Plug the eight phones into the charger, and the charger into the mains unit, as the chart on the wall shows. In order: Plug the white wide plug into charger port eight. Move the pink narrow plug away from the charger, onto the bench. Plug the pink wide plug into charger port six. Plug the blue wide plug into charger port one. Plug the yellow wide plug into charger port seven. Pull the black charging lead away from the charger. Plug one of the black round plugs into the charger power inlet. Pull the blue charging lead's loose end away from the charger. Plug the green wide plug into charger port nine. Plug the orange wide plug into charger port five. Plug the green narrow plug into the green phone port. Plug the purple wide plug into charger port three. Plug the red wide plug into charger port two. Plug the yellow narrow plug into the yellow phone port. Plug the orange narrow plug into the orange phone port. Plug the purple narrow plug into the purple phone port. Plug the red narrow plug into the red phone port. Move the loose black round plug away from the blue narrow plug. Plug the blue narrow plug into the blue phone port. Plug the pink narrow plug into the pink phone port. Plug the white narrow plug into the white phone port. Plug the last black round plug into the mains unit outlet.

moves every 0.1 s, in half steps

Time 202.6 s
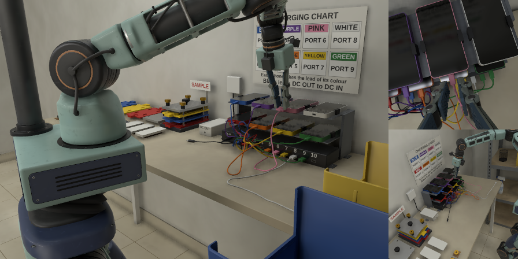C516 R568556514521596520569500428019e531479415

R484492432500532500500
R480502406500544500500e474462436
R477510389499550502500e468464429
R478514386499548502500e463464429
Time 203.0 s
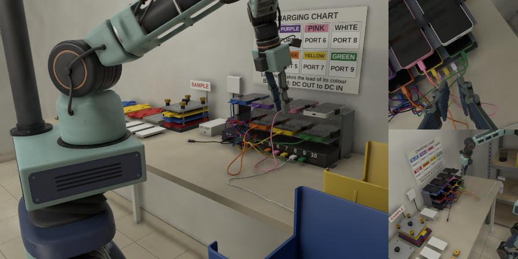C516 R564556494526596513544500410019e525471402

R484522392499548502500e465470441
R492534400499552502500e472478459
R498542405499554502500e479486469
R501544409499550502500e483492473
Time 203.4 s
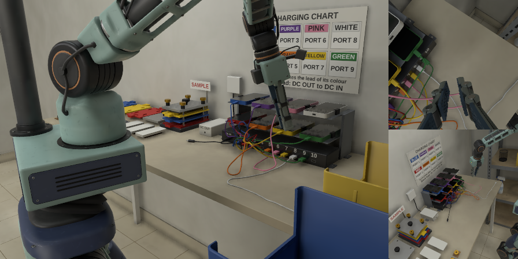C516 R562563472529596503506501400019e519465391

R501546409499546502500e485496474
R502548407497548501500e489500475
R502546411497546501500e491502476
R501546409499546502500e492506474
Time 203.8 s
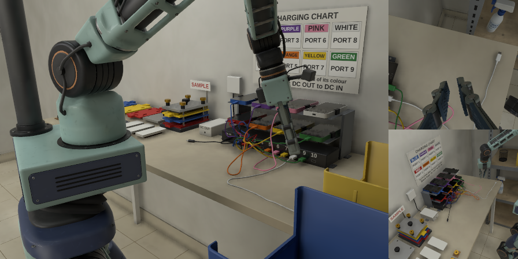C516 R562573452527596492471500404019e516465385

R502546407500548500500e491508472
R501546409498546499500e494512473
R501544413497544501500e496514474
R502542416500542500500e495514476
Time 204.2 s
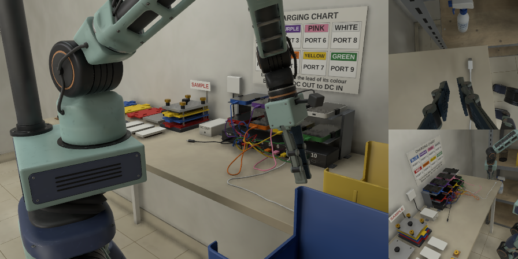C516 R563583432522596482439499421019e514468378

R499534432500534500500e496514479
R499524454498524499500
R501514474498514499500
R500506489500506500500
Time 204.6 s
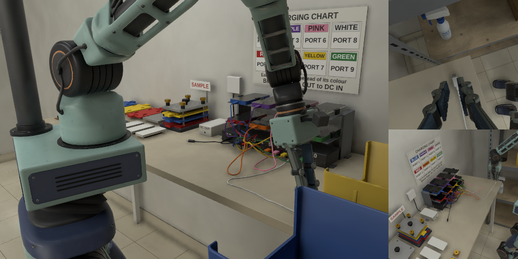C516 R563589420519596478425500434019e514470375

hold
hold
hold
R500510500
